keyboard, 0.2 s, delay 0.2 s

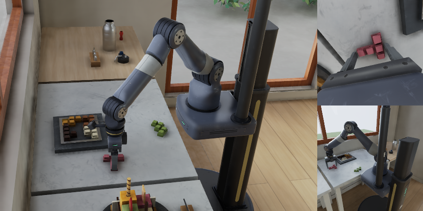R -106 990 1231, -1 100 0, -13 0 99, 84. Base. Camera 1836, 3 52 86, 100 -6 0

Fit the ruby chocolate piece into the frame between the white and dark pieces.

> x3
